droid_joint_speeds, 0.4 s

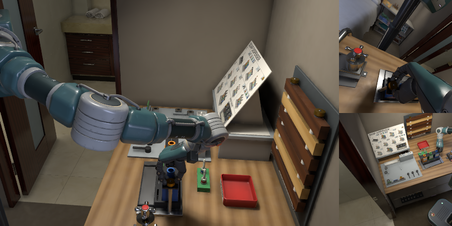R joints 72 61 -93 71 119 -91 -127, 454 -353 140, 0 0 -100, -67 74 0, 15, tips 6 31 123, 26 61 125, 6 62 125, -10 40 59, -21 41 53. Torso joints 857. Base. Camera 125 -987 750, 40 79 -47, 90 -44 2

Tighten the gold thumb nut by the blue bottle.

[0.00, 0.01, 0.01, 0.02, 0.00, 0.03, 0.05, 0.98, 0.001, -0.029, 0.014, 0.001, 0.011, 0.005, 0.000, 0.013, 0.005, 0.000, 0.002, -0.004, 0.000, 0.002, -0.003, 0.000, 0.000, 0.000, 0.000]
